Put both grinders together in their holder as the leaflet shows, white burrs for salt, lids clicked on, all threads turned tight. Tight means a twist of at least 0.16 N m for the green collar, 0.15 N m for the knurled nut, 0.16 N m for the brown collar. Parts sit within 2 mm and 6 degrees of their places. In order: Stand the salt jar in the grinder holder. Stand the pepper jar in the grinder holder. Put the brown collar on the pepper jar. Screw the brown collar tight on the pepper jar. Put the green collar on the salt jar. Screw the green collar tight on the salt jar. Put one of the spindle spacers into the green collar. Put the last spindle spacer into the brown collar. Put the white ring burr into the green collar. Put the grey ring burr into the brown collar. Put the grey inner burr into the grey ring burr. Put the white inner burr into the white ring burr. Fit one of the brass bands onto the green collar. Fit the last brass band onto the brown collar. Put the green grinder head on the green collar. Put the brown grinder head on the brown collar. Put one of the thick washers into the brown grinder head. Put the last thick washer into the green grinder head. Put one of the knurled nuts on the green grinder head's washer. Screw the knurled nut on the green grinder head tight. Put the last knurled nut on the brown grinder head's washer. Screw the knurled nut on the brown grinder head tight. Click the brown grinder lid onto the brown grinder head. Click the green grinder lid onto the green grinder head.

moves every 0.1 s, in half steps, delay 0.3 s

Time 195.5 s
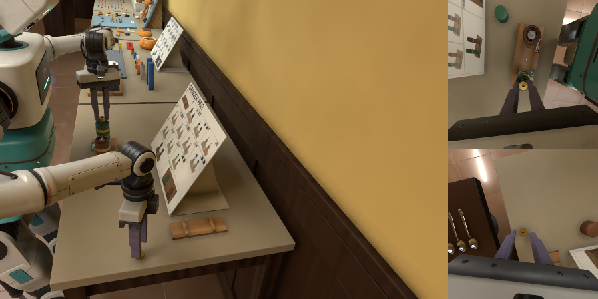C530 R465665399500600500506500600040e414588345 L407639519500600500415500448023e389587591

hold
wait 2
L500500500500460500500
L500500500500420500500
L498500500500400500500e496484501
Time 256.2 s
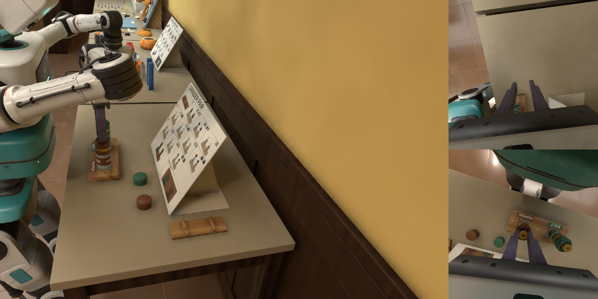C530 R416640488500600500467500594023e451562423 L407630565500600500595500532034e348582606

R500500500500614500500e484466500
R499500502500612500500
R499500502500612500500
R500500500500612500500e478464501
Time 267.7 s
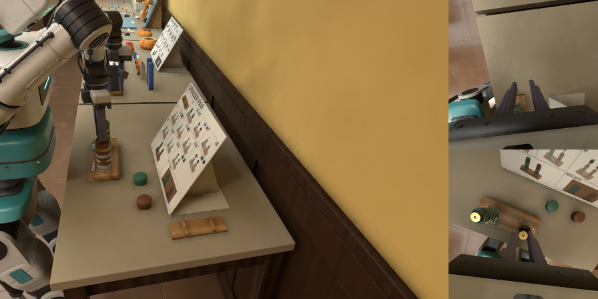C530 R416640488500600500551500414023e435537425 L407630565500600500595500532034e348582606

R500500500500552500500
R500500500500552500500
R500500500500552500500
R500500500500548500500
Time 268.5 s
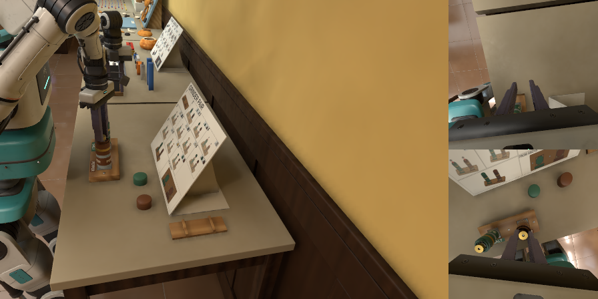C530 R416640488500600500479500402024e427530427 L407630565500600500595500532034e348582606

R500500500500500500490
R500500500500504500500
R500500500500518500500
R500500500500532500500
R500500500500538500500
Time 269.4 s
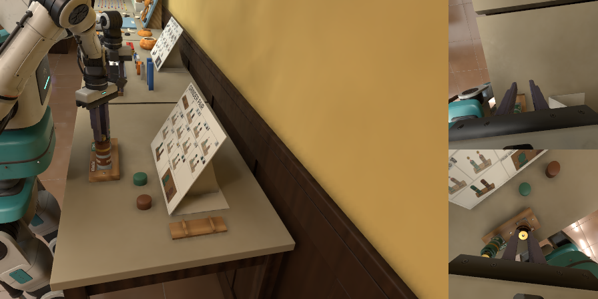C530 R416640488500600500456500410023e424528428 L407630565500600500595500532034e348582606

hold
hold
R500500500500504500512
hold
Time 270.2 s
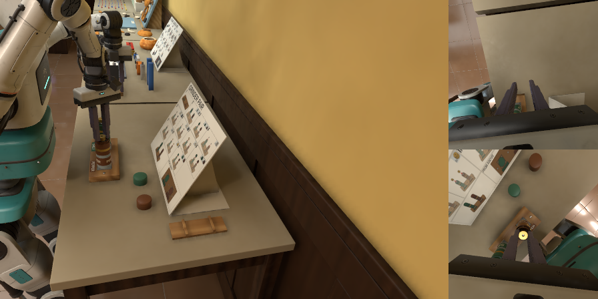C530 R416640488500600500434500425023e420526430 L407630565500600500595500532034e348582606

R500498500500500500527
R502492500500498500500
R509488494500496500500
R525494477500492500500
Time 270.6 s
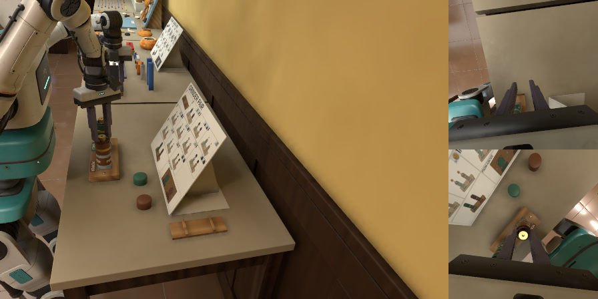C530 R416640488500600500433500425035e420526430 L407630565500600500595500532034e348582606

R543504458500486500500
R562522441500480500500
R575538428500474498500
R580546423498472499500e552544427
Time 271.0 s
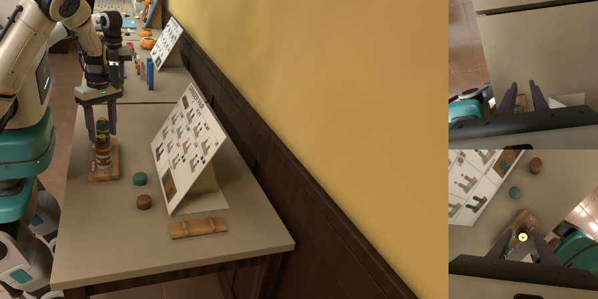C530 R419639486500600500436500423062e422526426 L407630565500600500595500532034e348582606

R582546422498472500500e569574405
R584546422500470500500e567596389
R584546423500472498500e551606389
R575546430499476496500e532604405
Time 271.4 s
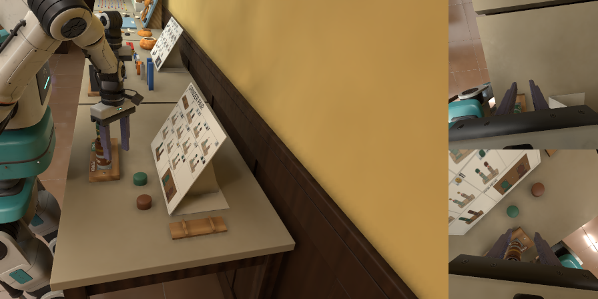C530 R434646471500600500451500413062e431532412 L407630565500600500595500532034e348583606

R562546441500480498500e519592425
R542536463500486498500e510564456
R522524480e505538480
R509510494498498499500
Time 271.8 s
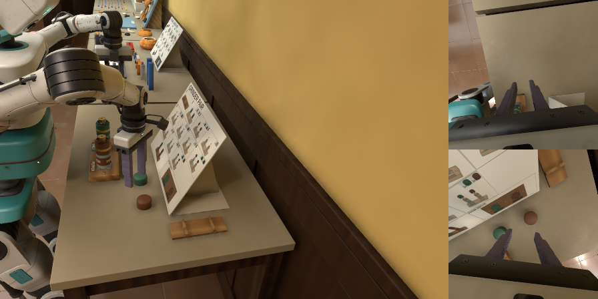C530 R452656454500600501471501404062e443555388 L407630565500600500595500532034e348583606

hold
R500500500
hold
hold
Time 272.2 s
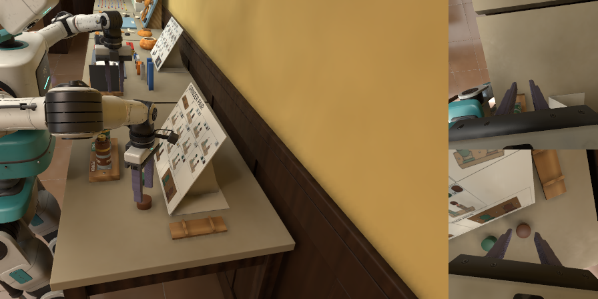C530 R458662449500600500477500403062e445565381 L407630565500600500595500532034e348582606

hold
R500512500
R500524500e505520497
R500534500e509536494
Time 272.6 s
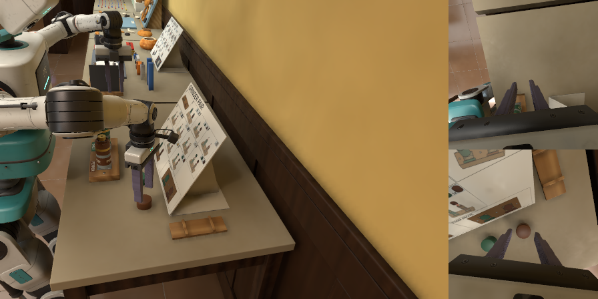C530 R458662449500600500478500403062e445565381 L407630565500600500595500532034e348582606

R502540500
R501532498
R500520500502500500476
hold
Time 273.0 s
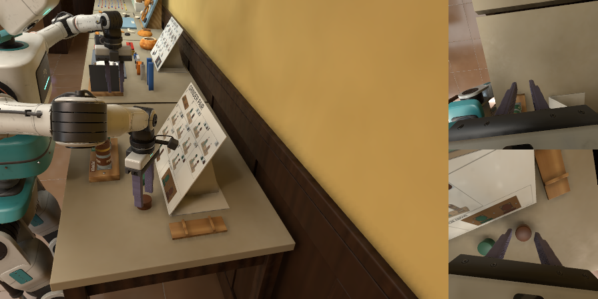C530 R458668449500600500477500403062e446569381 L407630565500600500595500532034e348583606

hold
hold
hold
hold
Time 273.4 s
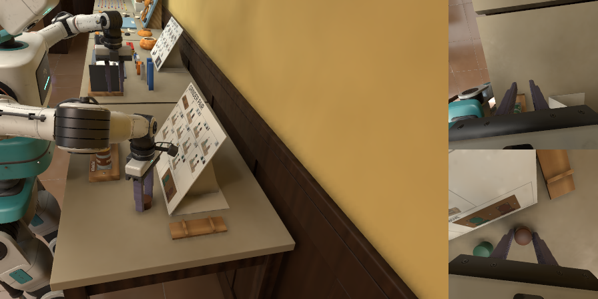C530 R458672449500600500477500403046e447572381 L407630565500600500595500532034e348583606

R498498500
R497488503500498500500
R490472511500496500500
R475448525500490500500
R460424539500486500500
R445410551498482500500
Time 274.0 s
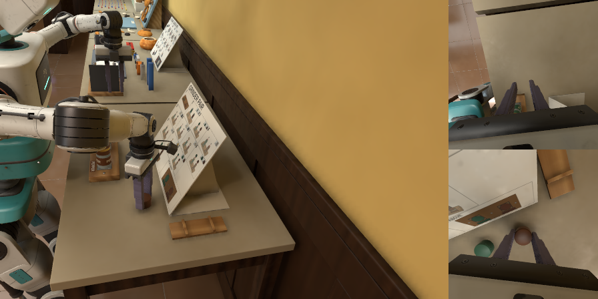C530 R457670449500600501478501402045e447572381 L407630565500600500595500532034e348583606

R435406562498476500500e498440552
R432410566500474500500
R427418570500474502500
R420438576500472502500
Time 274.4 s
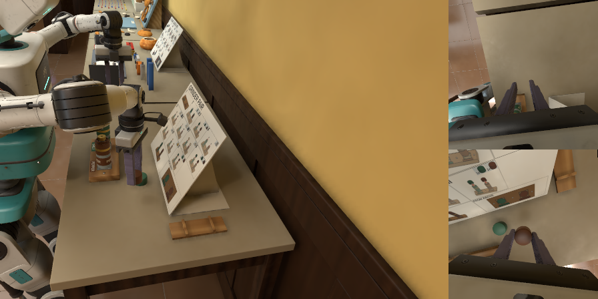C530 R448652459501600500490500400045e446564385 L407630565500600500595500532034e348583606

R415458581500470502500
R422476577500472502500
R434490566500476502500
R453500545502484501500
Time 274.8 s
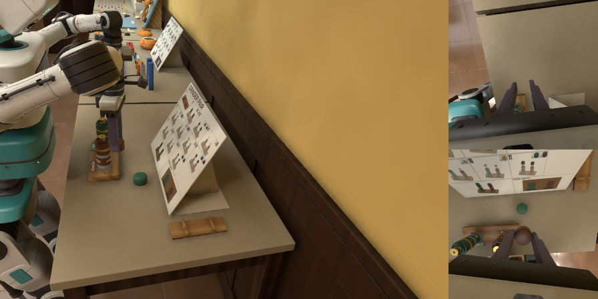C530 R430636475502600500512500401045e445552401 L407630565500600501595500532034e348582606

R472504528502490501500e496494532
R487504516502494501500
R496504507
hold
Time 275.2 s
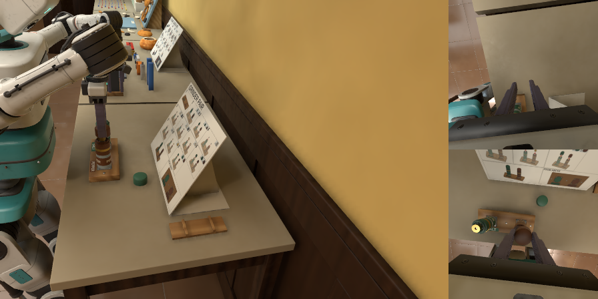C530 R417634487501600500527500404045e444548419 L407630565500600500595500532034e348582606

hold
hold
hold
hold
hold
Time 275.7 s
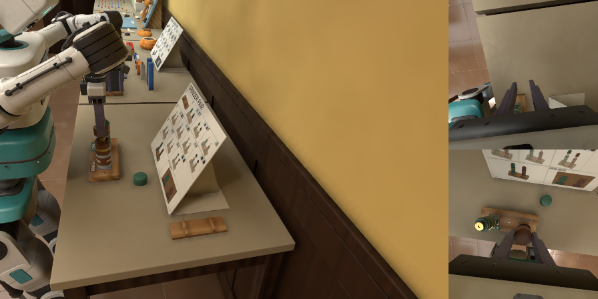C530 R416635488501600501529500404045e444548421 L407630565500600500595500532034e348582606

R500504500
R500508500
R500510500
R500510500
R498512500
R500512500
R500510500
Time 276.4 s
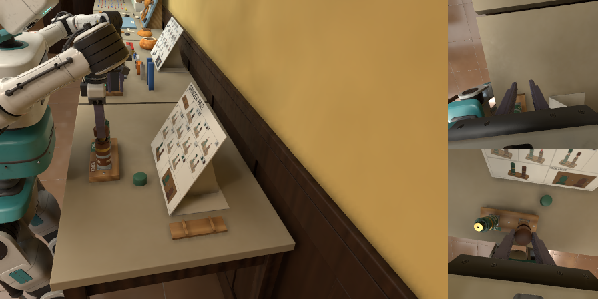C530 R416636488501600501529500404045e444548421 L407630565500600500595500532034e348582606

R500510500
R500512500
R500512500
R500510500
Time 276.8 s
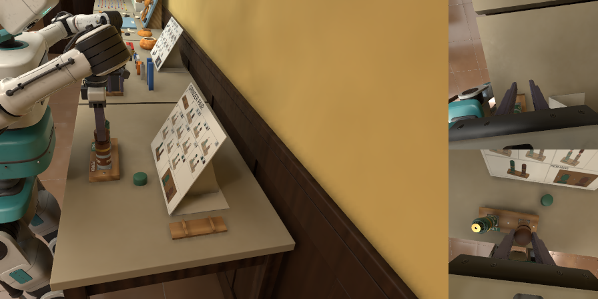C530 R416639488501600501529500404045e445549422 L407630565500600500595500532034e348582606

R500510500
R500510500
R500514500
R500512500
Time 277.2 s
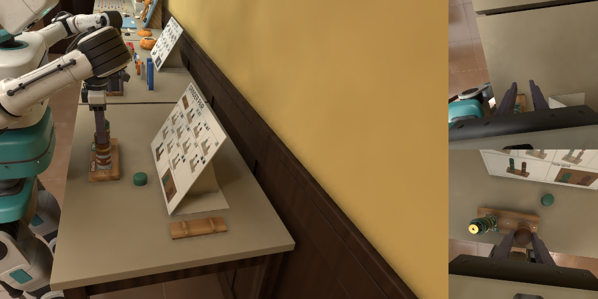C530 R416641488501600501529500404045e445550423 L407630565500600500595500532034e348582606

R500500500
hold
hold
hold
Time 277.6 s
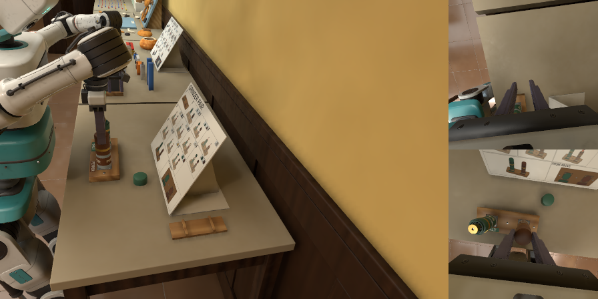C530 R416641488501600500529500404045e445550423 L407630565500600500595500532034e348582606

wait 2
R500500500500500500511
R500498500498500500517
R500490500
R500480502
R509474504
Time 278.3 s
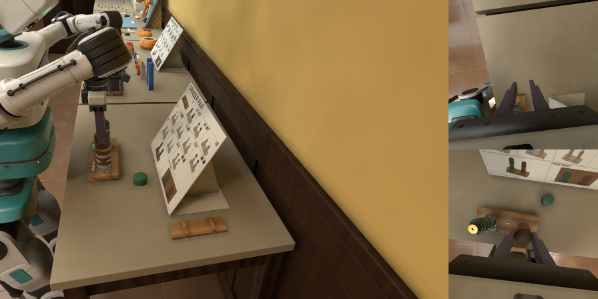C530 R416641488501600500529500404045e445550423 L407630565500600500595500532034e348582606

R523478509
R548500521
R571526528
R579548520
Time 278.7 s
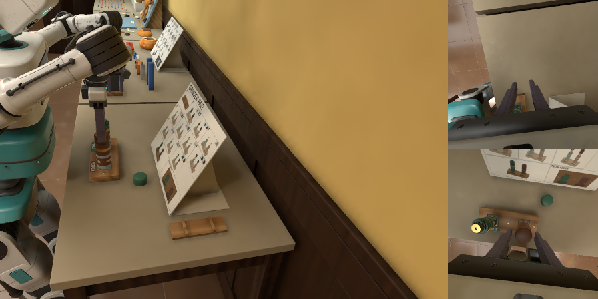C530 R417638489500600500529500404062e445549422 L407630565500600500595500532034e348582606

R580556505
R574560473
R563560445
R550558434
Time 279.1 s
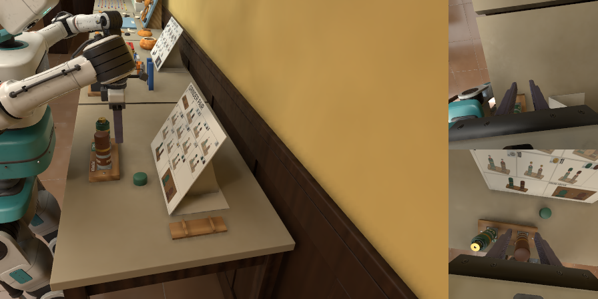C530 R431642493500600499529499404062e448555423 L407630565500600500595500532034e348582606

R538552437
R522540457500500500500
R511528479
R504514493
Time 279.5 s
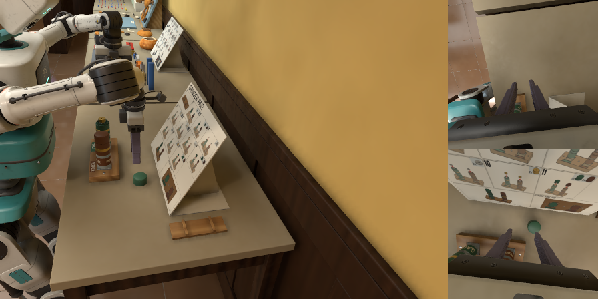C530 R445655484500600500529500404062e452564413 L407630565500600500595500532034e348582606

hold
hold
hold
hold
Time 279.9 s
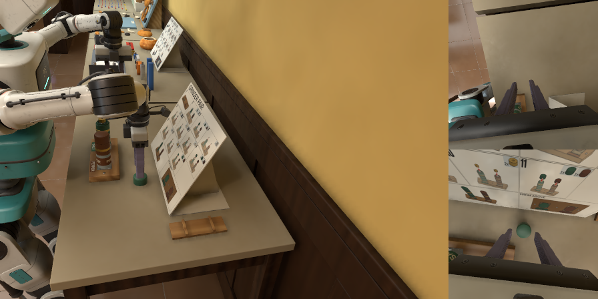C530 R448662478500600500529500404062e453567408 L407630565500600500595500532034e348582606

R502510500e500496506
R504524499e502504508
R502536501
R500542500
R500532500
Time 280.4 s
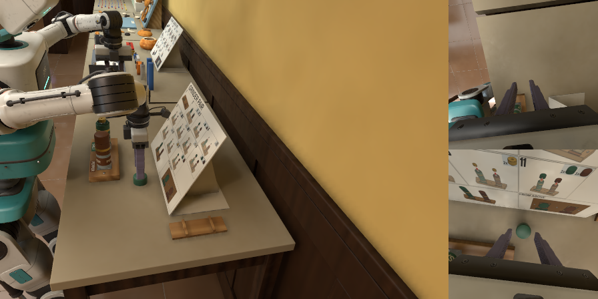C530 R449664477500600500529500404062e453567408 L407630565500600500595500532034e348582606

R500518500500500500475
R500508500
hold
hold
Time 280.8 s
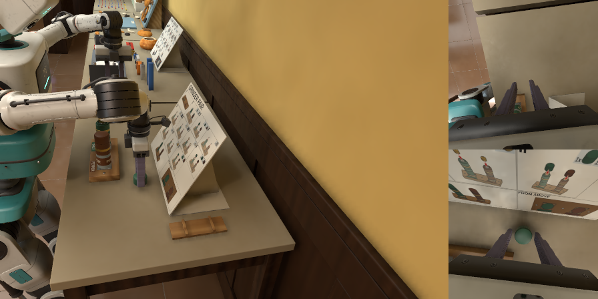C530 R449671477500600500529500404062e454571410 L407630565500600500595500532034e348582606

hold
hold
R500498500
R497490503
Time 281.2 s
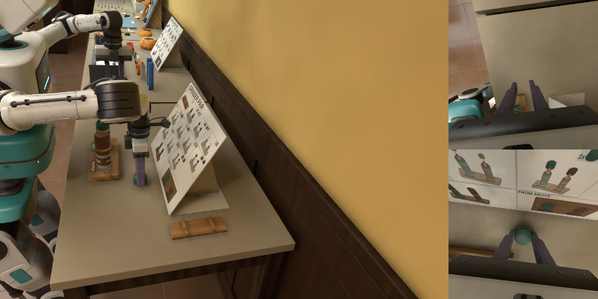C530 R449672477500600500529500404046e454571410 L407630565500600500595500532034e348582606

R492476508
R480456519
R467436533
R456424546
R447420552
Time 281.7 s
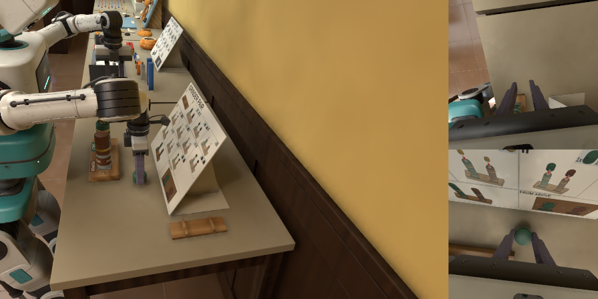C530 R448669478500600500529500404046e454570411 L407630565500600500595500532034e348582606

R444418555
R442420558
R437430563
R434444568e468464570
